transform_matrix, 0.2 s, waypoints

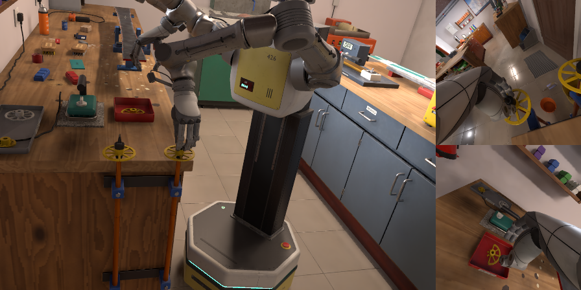R 429 -280 1056, 0 0 -100, 76 -65 0, 40, tips 14 22 134, 24 78 136, 7 79 136, -11 79 132. L 597 68 949, 0 -1 -100, -45 -89 0, 18, tips 16 -34 134, 26 -66 135, 7 -69 135, -11 -64 132. Base. Camera 1332 740 1450, -72 -53 -44, -64 76 14
right matrix: 0.645 0.764 -0.002 0.429 0.764 -0.645 0.005 -0.280 0.002 -0.005 -1.000 1.056; gripper: 0.040; thumb: 0.014 0.022 0.134; index: 0.024 0.078 0.136; middle: 0.007 0.079 0.136; ring: -0.011 0.079 0.132
left matrix: 0.891 -0.454 -0.001 0.597 -0.454 -0.891 -0.005 0.068 0.002 0.005 -1.000 0.949; gripper: 0.018; thumb: 0.016 -0.034 0.134; index: 0.026 -0.066 0.135; middle: 0.007 -0.069 0.135; ring: -0.011 -0.064 0.132
base: 0.000 0.000 0.000

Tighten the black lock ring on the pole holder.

right matrix: 0.636 0.772 0.000 0.429 0.772 -0.636 0.003 -0.279 0.002 -0.002 -1.000 1.057; gripper: 0.041; thumb: 0.014 0.023 0.134
left matrix: 0.560 -0.829 -0.004 0.595 -0.829 -0.560 -0.002 0.068 -0.001 0.004 -1.000 0.949; gripper: 0.003; thumb: 0.016 -0.051 0.128; index: 0.024 -0.055 0.131; middle: 0.006 -0.063 0.133
